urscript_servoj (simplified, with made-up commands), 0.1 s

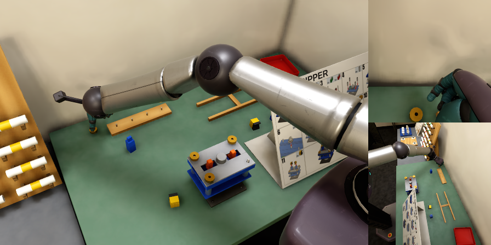R joints -11 93 35 34 91 -43 -72, 795 212 51, 17 21 -96, 77 -64 0, 23, tips 15 21 124, 15 73 125, 7 43 74, -10 40 66, -22 39 59. Torso joints 826. Camera 64 433 807, 53 -43 -73, -63 -78 0
servoj([-0.1862, 1.6231, 0.6133, 0.5933, 1.5911, -0.7549, -1.2560])
rq_move(195)
set_thumb([0.015, 0.021, 0.124])
set_index([0.015, 0.073, 0.125])
set_middle([0.007, 0.043, 0.074])
set_ring([-0.010, 0.040, 0.066])
set_little([-0.022, 0.039, 0.059])
set_torso([0.826])

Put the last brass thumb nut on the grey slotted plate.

servoj([-0.1965, 1.6510, 0.6193, 0.5505, 1.5973, -0.7507, -1.2752])
rq_move(194)
set_thumb([0.015, 0.020, 0.124])
set_middle([0.006, 0.043, 0.074])
set_ring([-0.010, 0.040, 0.065])
set_little([-0.021, 0.039, 0.059])
